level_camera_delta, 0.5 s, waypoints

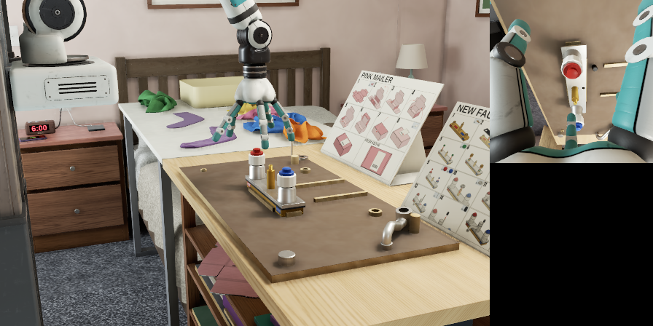R 21 302 1390, 0 100 0, 76 0 -65, 158, tips 0 -90 147, 107 -34 135, 52 72 147, -52 72 147, -109 -36 132. Base. Camera 457, -1 26 97, 100 2 0

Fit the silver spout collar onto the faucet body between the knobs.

R500500498t500500500i505498495m501501500r499501500l496499496 B503541500
